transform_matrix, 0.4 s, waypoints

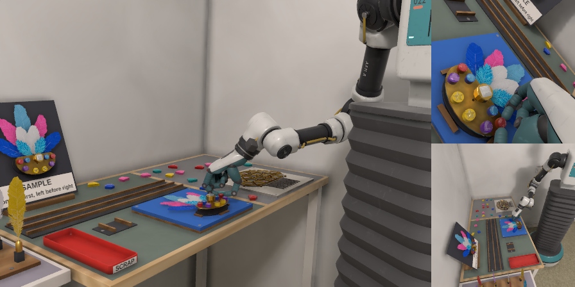R 315 -398 35, 0 0 -100, 84 -55 0, 4, tips 18 32 106, 18 59 108, 6 44 67, -10 42 60, -22 41 54. Base. Camera 768 647 391, -38 -91 -18, -93 38 4
matrix: 0.546 0.838 -0.001 0.315 0.838 -0.546 -0.001 -0.398 -0.002 -0.001 -1.000 0.035; gripper: 0.004; thumb: 0.018 0.032 0.106; index: 0.018 0.059 0.108; middle: 0.006 0.044 0.067; ring: -0.010 0.042 0.060; little: -0.022 0.041 0.054
base: 0.000 0.000 0.000

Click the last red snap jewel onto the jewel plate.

matrix: 0.546 0.838 -0.002 0.315 0.838 -0.546 -0.002 -0.398 -0.002 -0.001 -1.000 0.046; gripper: 0.008; thumb: 0.018 0.030 0.106; index: 0.017 0.063 0.108; middle: 0.006 0.044 0.072; ring: -0.010 0.040 0.063; little: -0.022 0.041 0.056
base: 0.000 0.000 -0.001
